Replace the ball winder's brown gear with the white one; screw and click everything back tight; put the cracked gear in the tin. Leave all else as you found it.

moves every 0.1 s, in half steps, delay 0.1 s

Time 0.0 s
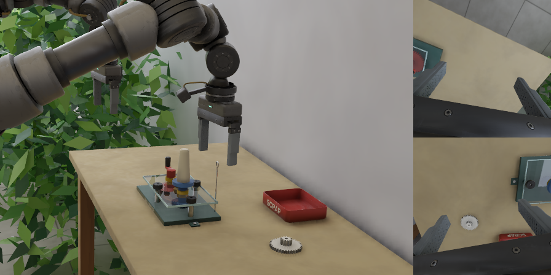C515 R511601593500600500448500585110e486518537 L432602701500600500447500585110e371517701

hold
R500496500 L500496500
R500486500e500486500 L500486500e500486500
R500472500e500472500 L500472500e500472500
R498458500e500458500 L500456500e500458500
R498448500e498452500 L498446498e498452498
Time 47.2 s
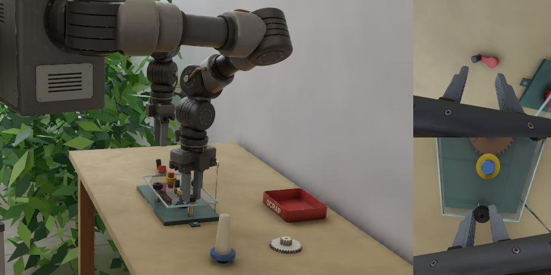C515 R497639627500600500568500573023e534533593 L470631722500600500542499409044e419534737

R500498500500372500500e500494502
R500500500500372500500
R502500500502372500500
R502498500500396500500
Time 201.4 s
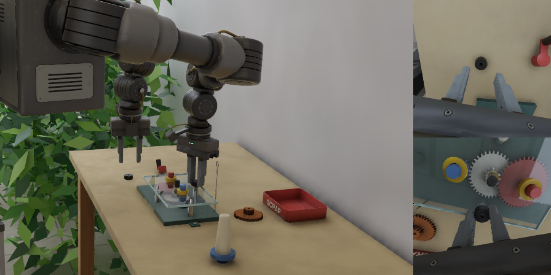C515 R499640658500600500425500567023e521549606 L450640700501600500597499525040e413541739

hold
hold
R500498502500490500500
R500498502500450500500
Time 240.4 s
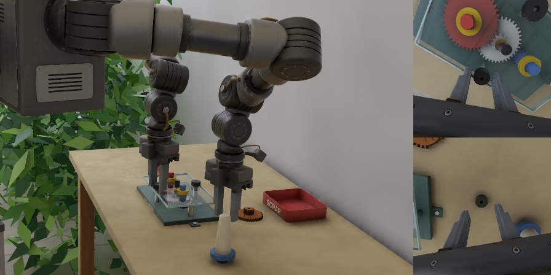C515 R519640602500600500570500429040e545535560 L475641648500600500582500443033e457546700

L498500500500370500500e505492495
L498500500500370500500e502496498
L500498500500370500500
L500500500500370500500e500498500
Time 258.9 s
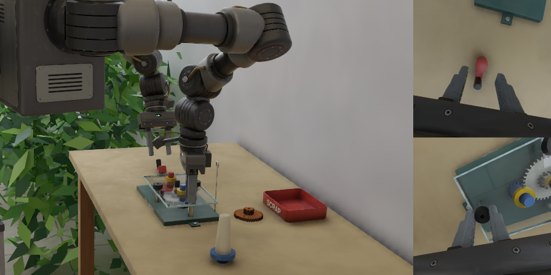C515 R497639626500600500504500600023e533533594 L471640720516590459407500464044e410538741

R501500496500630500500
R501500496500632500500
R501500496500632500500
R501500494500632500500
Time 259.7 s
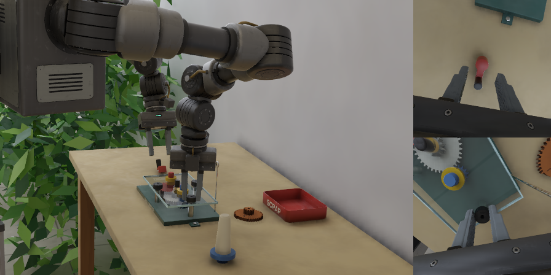C515 R498639627500600500597500476023e535542588 L471640721516590459407500464044e410538741

R495500493498632500500
R495500493500632500500e500504498
R495500495500632502500e497494506
R493500495498630502500
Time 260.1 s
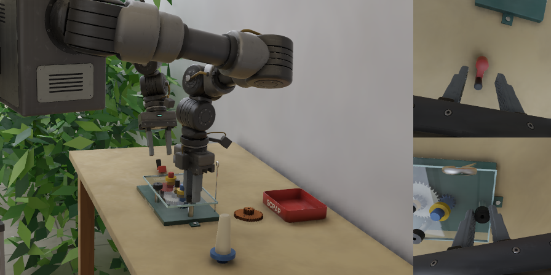C515 R498639627500600501551500414023e535545587 L471640720516590459407500464044e410538741

R492500497500630502500e498506500
R492500497500630502500e499494504
R492500497500630502500e500498502
R492500499500630502500e498508500
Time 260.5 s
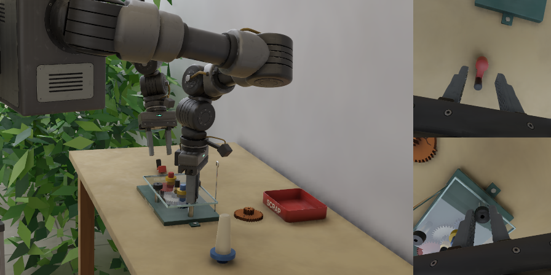C515 R498640626501600500455500411023e535544587 L471640720516590459407500464044e410538740

R494500499500630502500e500500500
R494500501502630502500
R494500501502628500500e500504498
R496500501500630500500e500498502
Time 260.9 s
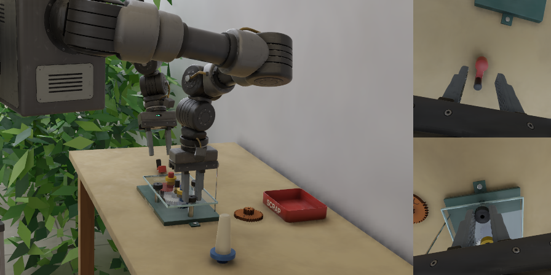C515 R498640626500600500405500468023e535545587 L471640720516590459407500464044e410538741

R496500501500630500500e500498502
R498500502500604500500
R498500502500556500500
hold
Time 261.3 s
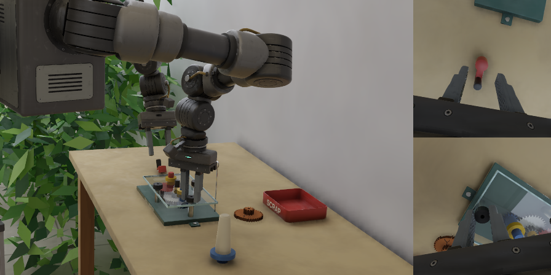C515 R497640626500600499413500549023e535545587 L471640720516590459407500464044e410538741

hold
hold
R500500502500500500510
hold
hold
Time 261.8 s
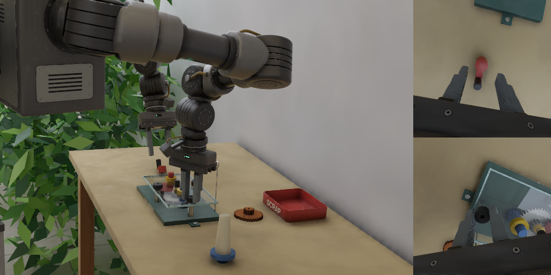C515 R497640626500600500417500556029e535546587 L471640720516590459407500464044e410538741

hold
R500500498500472500500
R498500498500424500500e501484506
R498500498502388500500
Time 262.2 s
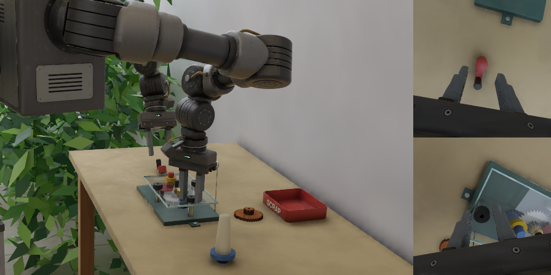C515 R497640626500600499407500537033e535545587 L471640720516590459407500464044e410538741

R500500500500372500500e498474514
R500500500500370500500
R500498500500368500500
R500500500500370500500e498476512
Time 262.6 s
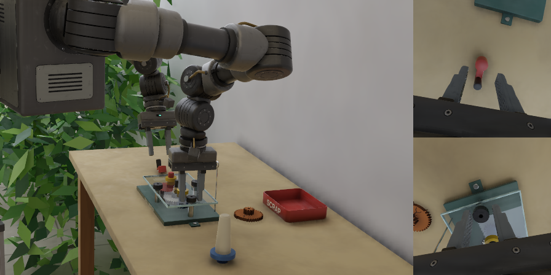C515 R497640626500600500407500462033e535541589 L471640720516590459407500464044e410538741

R500500500500370500500
R500500500500368500500
R500498500500370500500e496476512
R500498500500368500500
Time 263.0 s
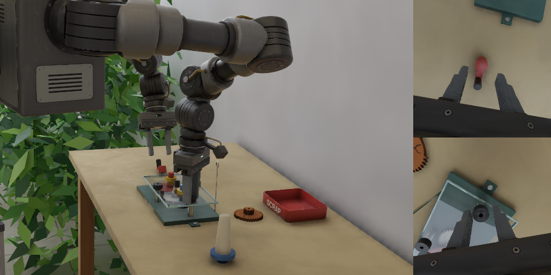C515 R497640626500600500482500402033e534536592 L471640720516590459407500464044e410538741

R500500500500370500500e494474515
R500500498500370500500
R500500500500370500500e497488508
R498500500500370502500e500500500
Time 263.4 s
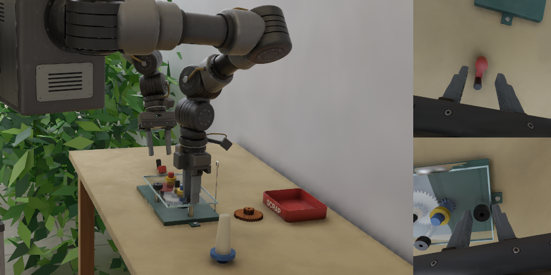C515 R497640626500600500565500424033e533532595 L471640720516590459407500464044e410538740

R500500500500368502500
R502498498500370500500e503500496
R500500498500368500500
R498500500500370500500
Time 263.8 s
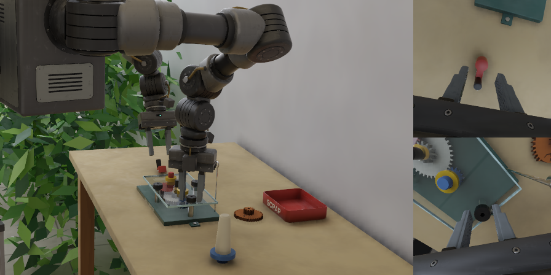C515 R497640626500600499600500503033e533532595 L471640720516590459407500464044e410538741

R500500502502368500500e500504498
R500500500502370500500
R500500498500370500500e503508494
R502498498500368500500
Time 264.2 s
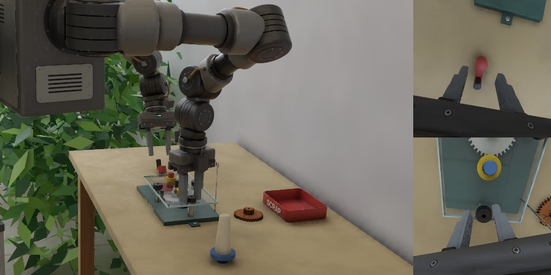C515 R497640626500600500561500579033e533532595 L471640720516590459407500464044e410538741

R500500500500368500500
R500500500500368500500
R498500502500370500500
R500500500500396500467
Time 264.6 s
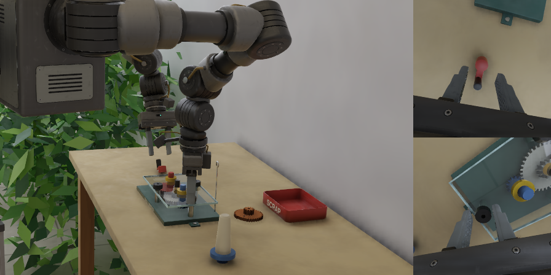C515 R497640626500600500475500597033e532529597 L471640720516590459407500464044e410538741

R500500500500444500500
hold
hold
hold
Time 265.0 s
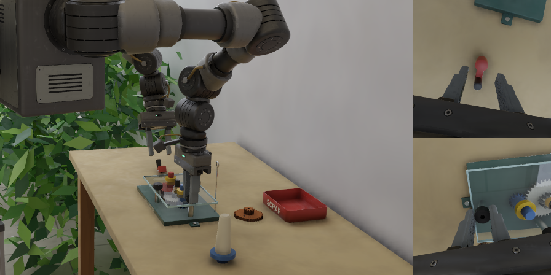C515 R497640626500600500452500588023e531528597 L471640720516590459407500464044e410538741

hold
R500500500500528500500
R500500500500574500500
R500500500500612500500
R500500498500628500500
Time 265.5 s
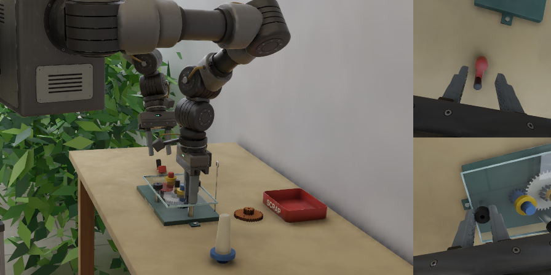C515 R497640626500600500472500596023e532529597 L471640720516590459407500464044e410538741

R500500498500632500500
R501500496500632500500
R501500496500632500500e506518487
R501500496500630500500
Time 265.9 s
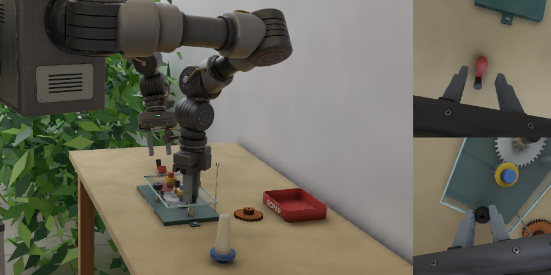C515 R497640627500600500565500576023e534535593 L471640720516590459407500464044e410538741

R499500494500630500500
R499500494500630500500
R499500494500632500500
R497500494500632502500e504520486
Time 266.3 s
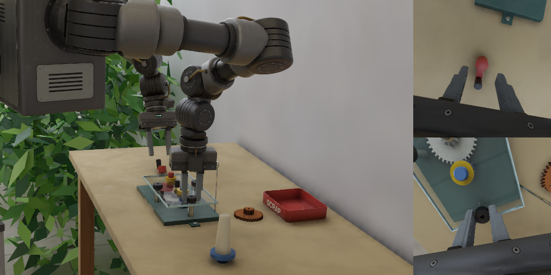C515 R497640627500600500600500509023e534538590 L471640721516590459407500464044e410538741

R497500494500630502500
R495500493500630502500
R495500495500630502500
R495500495500632502500
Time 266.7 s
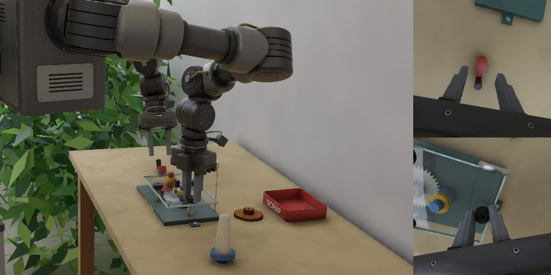C515 R498640627501600500561500421023e535544587 L471640720516590459407500464044e410538741

R493500495500630502500e500504498
R492500497500632502500e502494500
R492500497500630502500
R492500497500630502500e500500500
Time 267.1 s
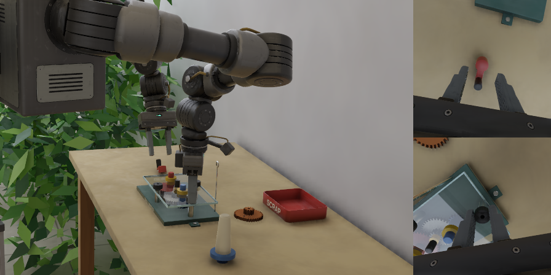C515 R498640626500600500476500403023e535545587 L471640720516590459407500464044e410538741

R492500499502630500500e499494504
R494500499500630500500e500502500
R494500501500630500500e500504498
R494500501500632500500e500498502
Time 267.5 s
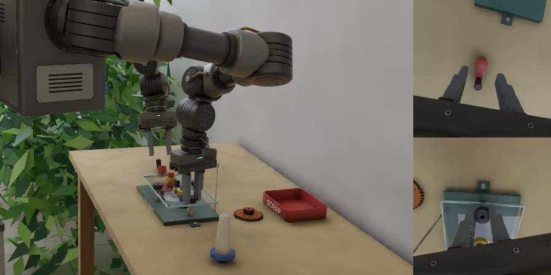C515 R498640626500600499415500447023e535544587 L471640720516590459407500464044e410538741

R496500501500632500500
R496500501500630500500e501512494
R498500502500604500500
R498500502500556500500
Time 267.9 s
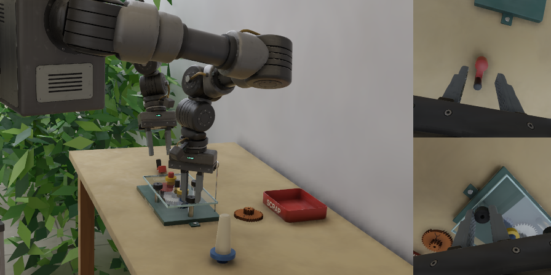C515 R497640626500600500410500543023e535546586 L471640720516590459407500464044e410538741

hold
hold
hold
R500500500500500500510
hold
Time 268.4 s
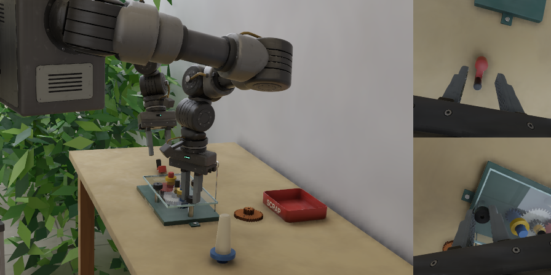C515 R497640626500600500417500556023e535547586 L471640720516590459407500464044e410538740

hold
hold
R500500500500472500500
R498498500500426500500
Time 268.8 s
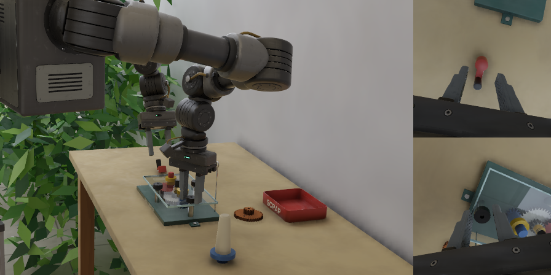C515 R497640626500600500416500555033e535547586 L471640720516590459407500464044e410538741

R498498500500388500500e498478514
R500500500500372500500
R500500500500370500500
R500500500500370500500e498478512
